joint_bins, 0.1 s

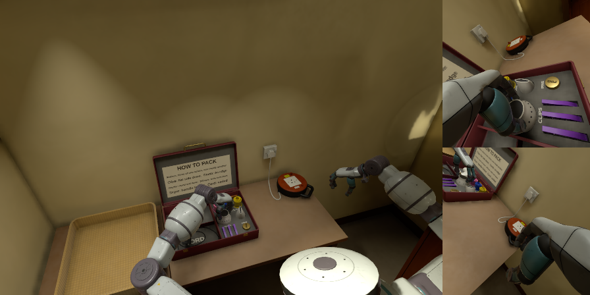R joints 122 83 -70 100 98 -68 -9, 709 -520 226, 1 0 -100, 90 44 1, 58, tips 22 19 153, 30 97 155, 5 97 155. L joints 115 41 -73 90 88 -63 -12, 847 93 91, 0 1 -100, -53 85 1, 49, tips 22 -22 154, 30 -91 155, 6 -92 154. Torso joints 274. Base. Camera -149 355 1249, 80 -21 -57, -27 -96 -3

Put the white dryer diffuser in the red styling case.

128 128 128 128 128 128 128 124 128 128 128 128 128 128 128 128 128 127 128 128 128 128 129 128 74 128 128 128 128 128 128 128 128 128 128 128 128 128
